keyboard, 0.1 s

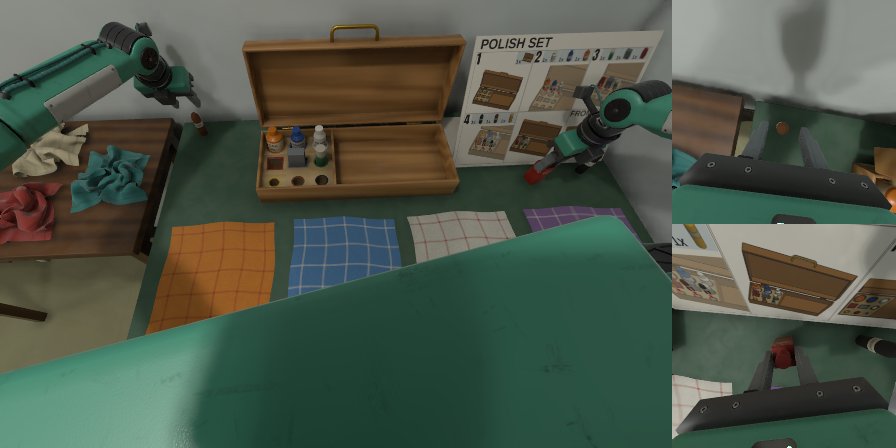R 523 561 462, -5 98 17, 95 0 31, 30. L -391 514 628, -2 91 42, 100 0 6, 45. Base. Head -15 62. Camera 1408, 0 89 47, 100 0 0

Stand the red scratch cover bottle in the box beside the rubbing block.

R> a1 r11 x30
